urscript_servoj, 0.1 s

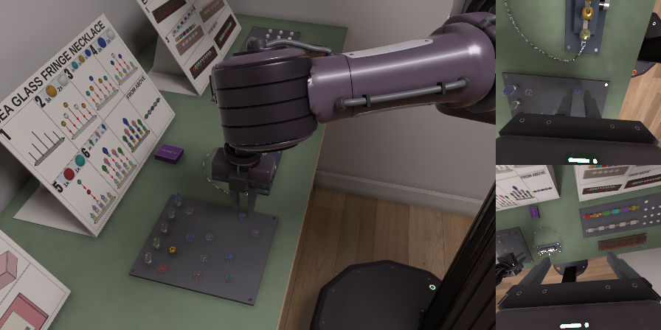R joints 135 22 -129 85 -75 43 144, 539 -165 361, 0 0 -100, 0 -100 0, 110. L joints 92 40 -121 105 -60 -6 68, 424 183 42, 0 0 -100, -100 -9 0, 21. Torso joints 777. Camera 206 757 724, 25 -68 -68, -94 -35 1
servoj([2.3627, 0.3787, -2.2586, 1.4836, -1.3153, 0.7450, 2.5152]) # right
rq_move(0) # right
servoj([1.6049, 0.7002, -2.1184, 1.8369, -1.0542, -0.1087, 1.1935]) # left
rq_move(205) # left
set_torso([0.777])

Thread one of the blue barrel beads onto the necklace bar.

servoj([1.5927, 0.7074, -2.1259, 1.8276, -1.0405, -0.1181, 1.1760]) # left
